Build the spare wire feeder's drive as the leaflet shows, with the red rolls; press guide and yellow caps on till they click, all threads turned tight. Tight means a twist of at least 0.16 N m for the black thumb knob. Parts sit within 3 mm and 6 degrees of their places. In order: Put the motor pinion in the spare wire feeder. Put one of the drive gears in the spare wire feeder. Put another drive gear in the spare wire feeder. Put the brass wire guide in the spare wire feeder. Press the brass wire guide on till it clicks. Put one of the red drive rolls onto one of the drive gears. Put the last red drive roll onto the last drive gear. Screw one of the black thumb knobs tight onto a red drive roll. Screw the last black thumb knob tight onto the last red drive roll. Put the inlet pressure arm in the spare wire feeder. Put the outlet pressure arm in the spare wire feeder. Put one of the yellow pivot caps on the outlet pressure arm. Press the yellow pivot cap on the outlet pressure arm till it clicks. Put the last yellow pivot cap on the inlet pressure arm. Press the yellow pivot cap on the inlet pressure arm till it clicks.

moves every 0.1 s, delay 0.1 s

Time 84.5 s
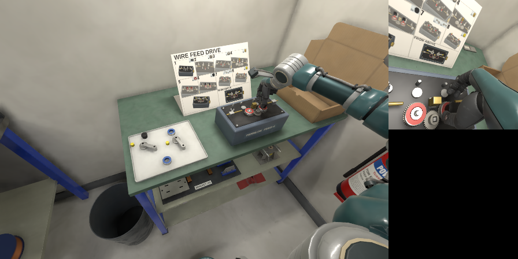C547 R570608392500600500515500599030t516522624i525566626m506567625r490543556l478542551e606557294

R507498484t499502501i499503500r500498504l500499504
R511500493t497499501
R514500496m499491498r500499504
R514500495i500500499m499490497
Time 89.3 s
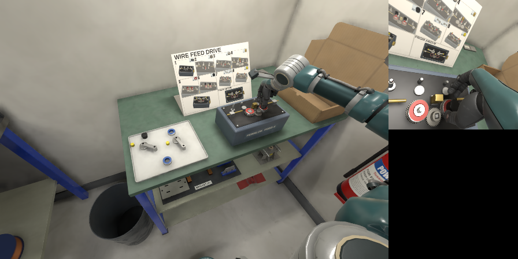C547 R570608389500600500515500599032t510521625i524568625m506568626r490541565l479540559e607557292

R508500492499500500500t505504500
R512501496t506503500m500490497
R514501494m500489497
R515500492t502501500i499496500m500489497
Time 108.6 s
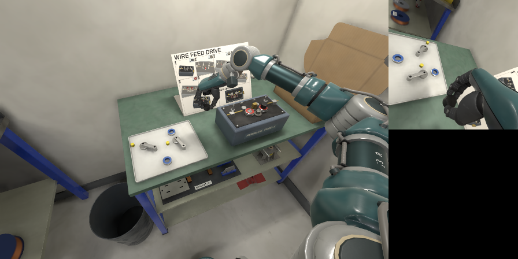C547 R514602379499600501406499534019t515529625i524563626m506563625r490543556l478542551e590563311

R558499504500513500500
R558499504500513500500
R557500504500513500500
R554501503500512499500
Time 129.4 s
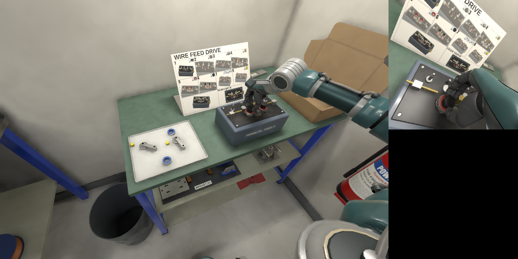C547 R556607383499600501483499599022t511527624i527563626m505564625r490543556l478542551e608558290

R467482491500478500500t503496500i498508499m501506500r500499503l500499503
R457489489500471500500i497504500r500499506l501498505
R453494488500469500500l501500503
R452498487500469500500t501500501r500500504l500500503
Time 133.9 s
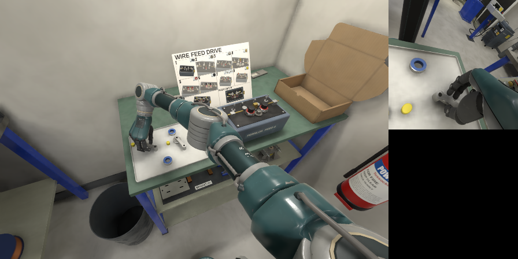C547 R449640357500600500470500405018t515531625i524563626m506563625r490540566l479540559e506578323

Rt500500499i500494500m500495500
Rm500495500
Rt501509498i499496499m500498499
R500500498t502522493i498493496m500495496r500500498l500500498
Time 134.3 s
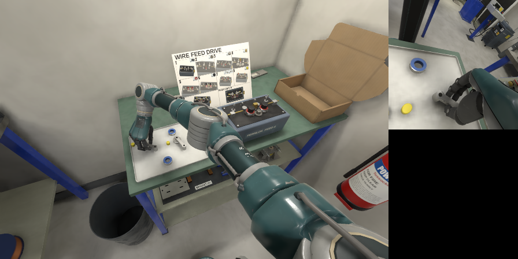C547 R449640357500600500470500405013t515530624i524557626m506558626r490540566l479540559e506578323

Rt504532487i497488494m499490494r500500497
Rt504531486i497485493m499487493l501500497
Rt504529487r500500497
Ri498483493r500500497l501501498
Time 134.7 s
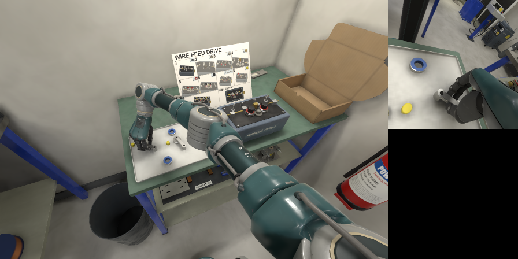C547 R449640357500600500470500405009t515536624i523559625m506559625r490540563l479540557e506578323

Rl500500498
Rr500500497l500500498
Rt502515495i498492497m500493497r500500499l500500499
Rt500501500i499500500m499500500r500500501l500500501
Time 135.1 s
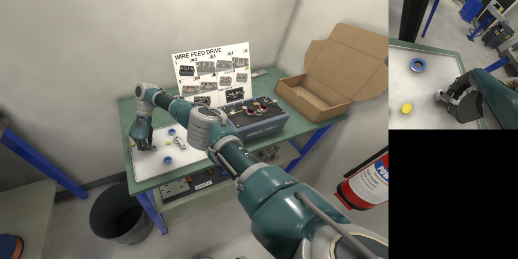C547 R449640357500600500470500405009t515536624i525559625m506559625r490540560l479540554e506578323

Rt500499500i499501500m500501500
Rt500499500i500502500m500502500
hold
Ri500501500m500501500
Rt500500499m499500500
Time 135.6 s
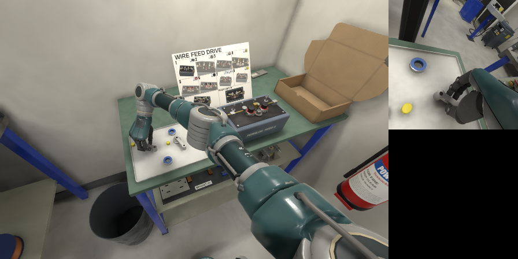C547 R449640357500600500470500405014t514533624i524561626m506561625r490540561l478540555e506578323

R500501497m500499500
hold
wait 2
Rt501497501i500494500m500496500r500500505l501499504
hold
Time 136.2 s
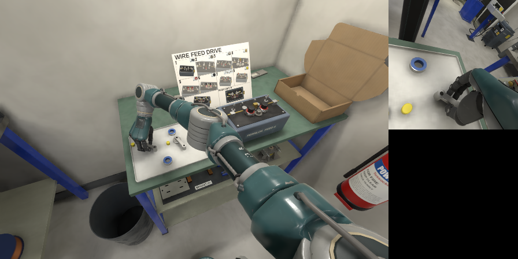C547 R449641357500600500470500405014t514532623i524561626m506561625r490540561l478540555e506578323

Ri500494500m500501500
Rt500504499i499498499m500499499l500500501
Rt501512497i499496498m500496498r500501498l500501498
Rt501517495i498494497m500493497r500500497l501500497
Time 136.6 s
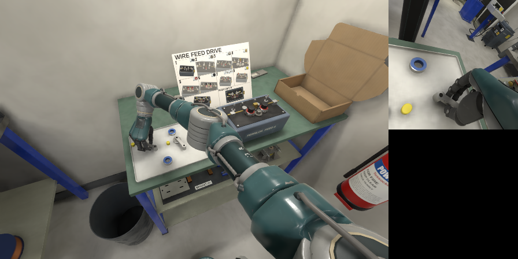C547 R449641357500600500470500405013t515530624i524557626m506558625r490540566l479539559e506578323

Rr500500497l501500497
Ri498492497m499494498r500500497l501500498
Rt502515496r500500497l500500498
Rt502515495i499491497m499493497r500500497l500500498
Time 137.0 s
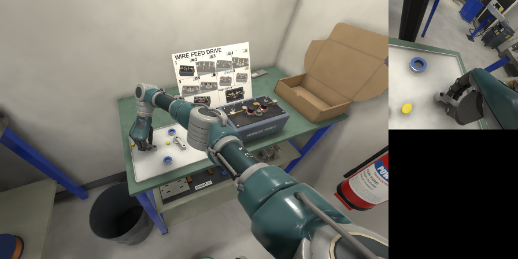C547 R449641357500600500470500405010t515533624i523557625m506557624r490540562l479539556e506578323

Rt502516495r500500497l500500498
R501498498r500501497l500501498
R504488500500503500500l500501498
R510476502500507500500t502513496i498492497m500494498r500501498l500501498
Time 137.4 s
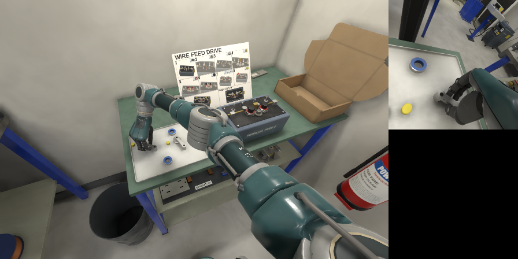C547 R449640357501600500470500405010t515533624i524557626m506557624r490540558l479540553e506578323

R520467505501517500500e550494515
R530466507500526500500t502514495m500494497r499501499l500501499e565496514
R536468510500531501500t502517495i499491497m499492496e570497509
R537471511500532501500t502519493i498490496r500501499e566497503
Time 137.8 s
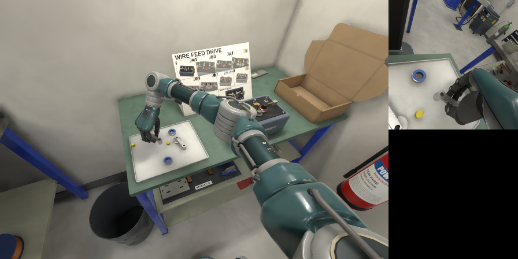C547 R458628360500600500446500416010t515533624i523557625m506557625r490541557l478541551e525577328

R537472511500533500500m499491495r500502499
R537472511499533500500t502519493i498489496
R537473512499532500500
R537473512500532500500
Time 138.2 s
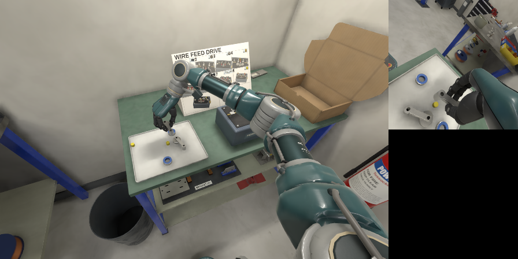C547 R473617365500600500414500448009t515533624i523557626m506557625r490543556l478541551e550575328

R538473512500532500500
R538474512500532500500e546484485
R539476513500532500500e543483483
R540479513500532500500e540485481
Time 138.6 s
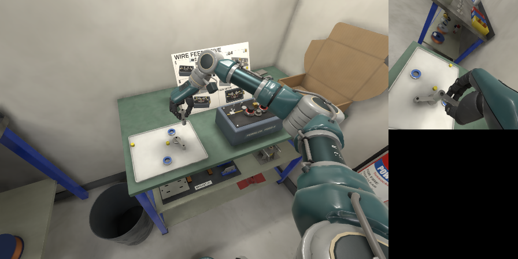C547 R488606370500600500400500490009t515533624i524557626m506557625r490543556l478541551e570570323

R542483513500532500500e536490480
R544487513500532499500
R544491514500532499500
R544494515500532500500
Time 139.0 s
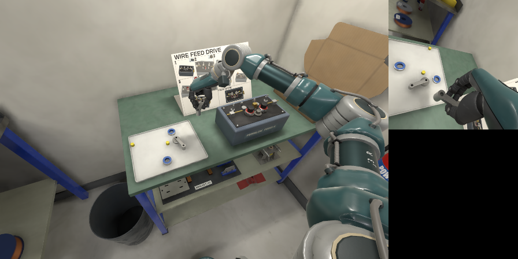C547 R506600376500600500406500535009t515533624i524557626m506557625r490543556l478541551e585565315

R544497515500532500500
R545499514500532500500
R545499514501532499500
R545499514501532499500
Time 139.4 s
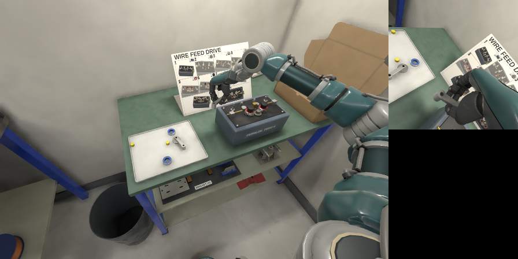C547 R524599383499600500431500572009t515533624i524557626m506557625r490543556l478541551e595563306

R544499515500532499500
R543501514500530500500
R535505511500524500500
R524509507500516499500
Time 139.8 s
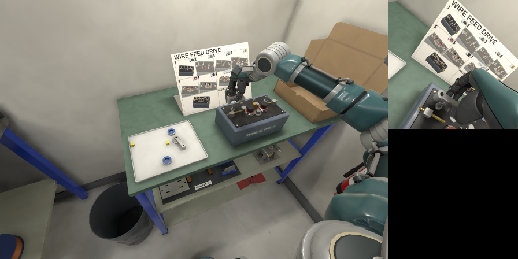C547 R542600389499600500467500594009t515533624i524557626m506557625r490543556l478541551e600561301

R512507503500508499500
hold
hold
hold
hold
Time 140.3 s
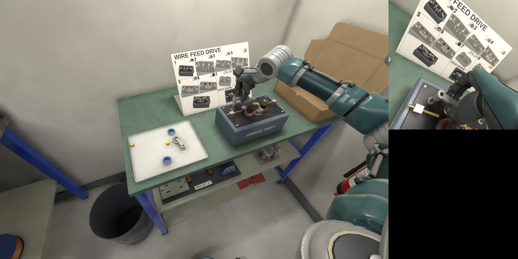C547 R547602391500600500477500597009t515533624i524557626m506557625r490543556l478541551e601561300

hold
R498499499
hold
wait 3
R499500498501500499500
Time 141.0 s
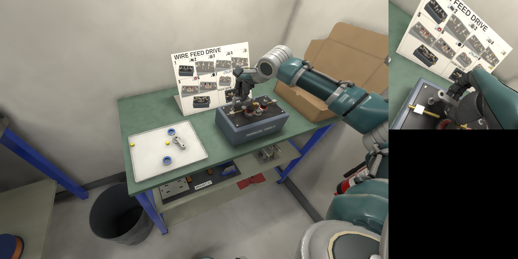C547 R546602391500600500477500597009t515533624i524557626m506557625r490543556l478541551e601561300

R499501498501499497500
R499503498e501497499
R499503498
R500503499
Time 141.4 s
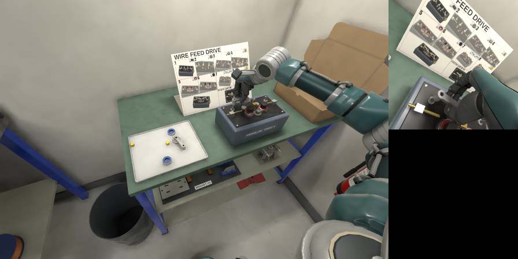C547 R546604391502600501476500597009t515533624i524557626m506557625r490543556l478541551e601561300

R500503499
R500503500
R499502500
R499501498
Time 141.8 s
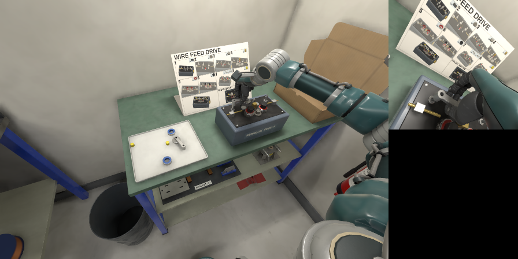C547 R546605391502600501476500597009t515533624i524557626m506557625r490543556l478541551e601561300

R500500495
R500500497
R499500500
R499500500
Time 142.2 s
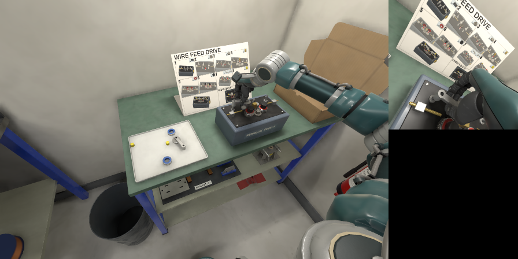C547 R547606391502600501476500597009t515533624i524557626m506557624r490543556l478541551e601561300

R499500497
R499500497
R499500500
R499500499
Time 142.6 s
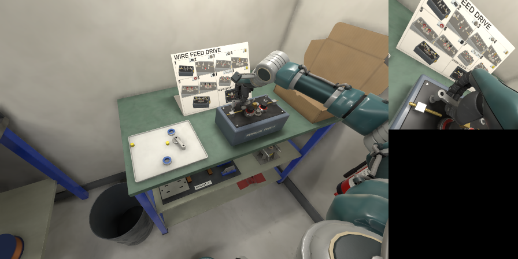C547 R546606391502600501476500597009t515533624i524557626m506557624r490543556l478541551e601561299

R500500496
R500499496
R499499498
R498499500
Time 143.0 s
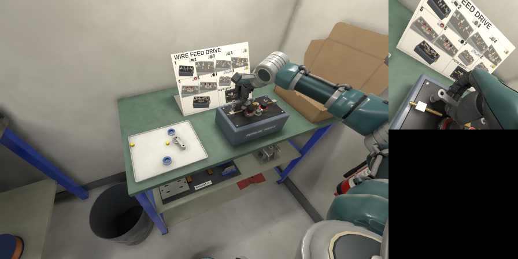C547 R547607390502600501476500597009t515533624i524557626m505557624r490543556l478541551e601561299

hold
hold
R499499498
hold
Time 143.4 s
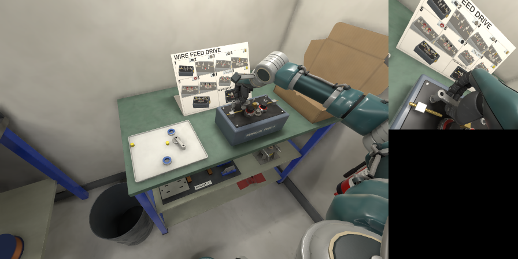C547 R546607391502600501476500597009t515533624i524557626m505557624r490543556l478541551e601561300

R499499498501499500500
R499499498501499501500
R499500498501499501500
R499502498
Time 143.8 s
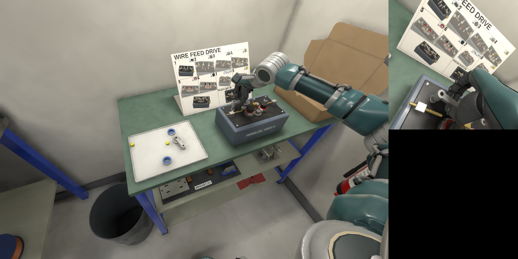C547 R546607391501600502475499597009t515533624i524557626m505557624r490543556l478541551e601561299

R499504498
R499505498
R499504498t501518493
R499504498
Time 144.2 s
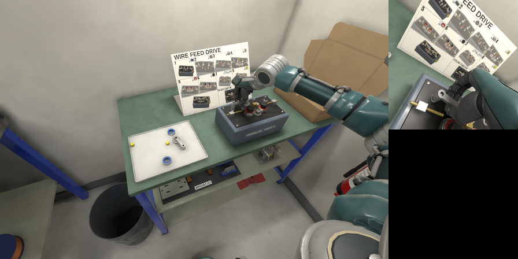C547 R546609391501600502475498597009t515533624i524557626m505557624r490543556l478541551e601562299

R499504498
R499505498
R499505498
R499505498
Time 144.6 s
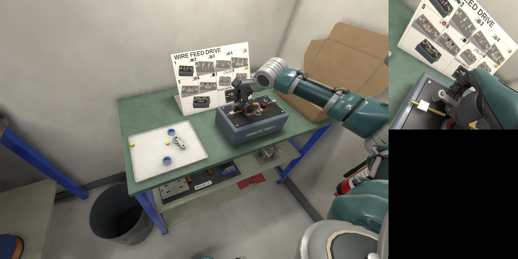C547 R546611391501600502475498597009t515533623i524557626m505557624r490543556l478541551e601562299

R498503498
hold
R499499498
hold
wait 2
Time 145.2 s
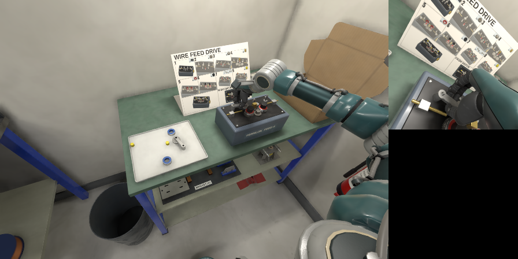C547 R546612391501600502475498597009t515533623i524557626m505557624r490543556l478541551e601562299

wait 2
R498499499500499500500t500512496i498493497m500494497
Rt500503499i500498499m500499499
Rt500499500i500501500m500501500
R498496498t500499500i500502500m500502500
R498489497t500499500i500502500m500502500
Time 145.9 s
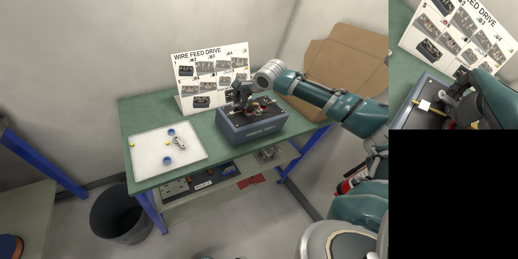C547 R546612391501600502474498597012t514531624i524558626m506557624r490543556l478541551e601562299

R495481496500502500500t500498500i500502500m500502500
R483479491500509500500t501493500i500509500m500507500r500499502l500499501
R467482485500515500500t501491501i500512500m500511501r500500504l501497503
R455488480500520500500t501494501i500509500r500499504l501498505
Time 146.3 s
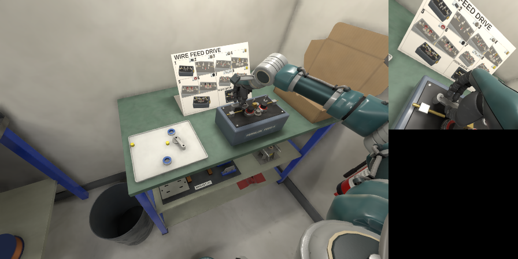C547 R544606389501600502479499598018t514528624i524562626m506561624r490543556l478541551e601562300

R450495478500523500500m501506501r500497504l500499503
R449501477500524500500r500497504l500500502
R449505477500523499500r500499504l500500502e464508531
R450510477499523499500r500501503
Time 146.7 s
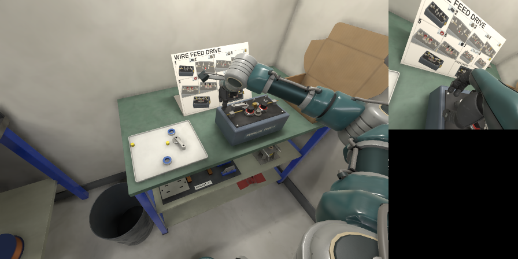C547 R525604382500600502508498600034t515522625i524571626m506571625r490540562l478539556e592564309

R452516477499523500500r500500502l501500502
R454523478500523500500r500500502l501500502
R456527479500523500500
R457529479500523500500l500500501e447519518
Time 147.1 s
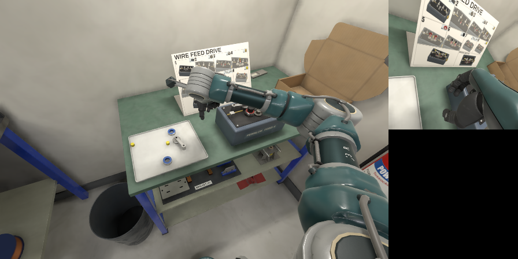C547 R506610373501600501539499592034t515522625i524571626m507571625r490540565l479539558e574570321

R458531480500523500500e446510516
R460533481500523500500e448501514
R465533484500522500500e451497511
R476530488500517500500e465498506
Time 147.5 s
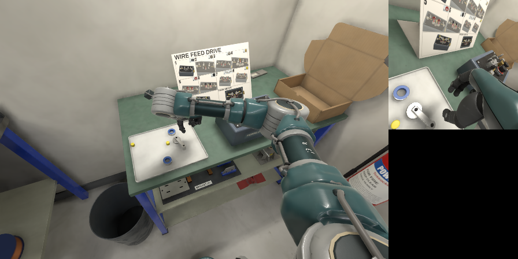C547 R489622365500600500567499575034t515522625i524571626m507571625r490540566l479539559e553575328

R486525493500511501500e478499503
R495515496500505501500e491500501
hold
hold
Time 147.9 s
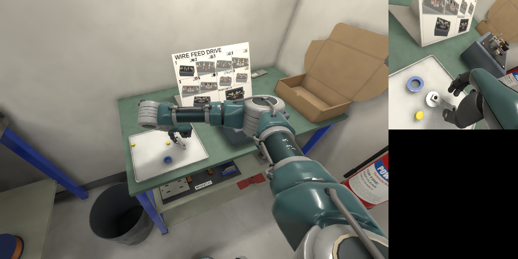C547 R483633362500600500579500562034t515522625i524571626m507571625r490540566l479539559e543574329

hold
R500509499t500504500i500496500m500497500e500499500
R500517499500499500500t500506500i500494500m500495500e498497501
R501517499t500506500i500494500m500495500e496498501
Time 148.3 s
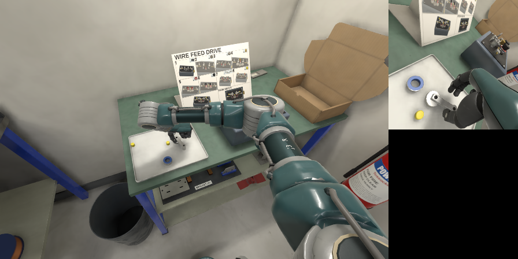C547 R482634362500600500579500562033t515523625i524570626m507571625r490540566l479539559e543574330

R500511499t500505500i500494500m500495500
R500505498t500505500i500494500m500495500
R500502498t500505500i500494500m500494500
Rt500505500i500493500m500494500
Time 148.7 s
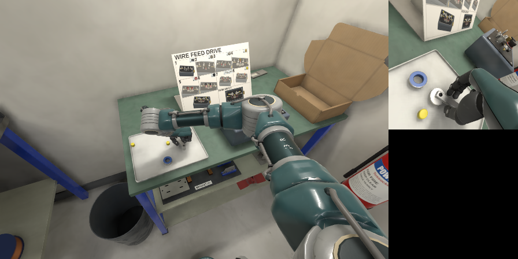C547 R483640362500600500578500562018t515530625i524562626m507564626r490540566l479539559e542574330

Rt500505500i500493500m500494500
Rt500500499i500498499m500494499
Rt500508497i499495497m500497498
Rt502521493i498490496m499493496r500500497l500501498
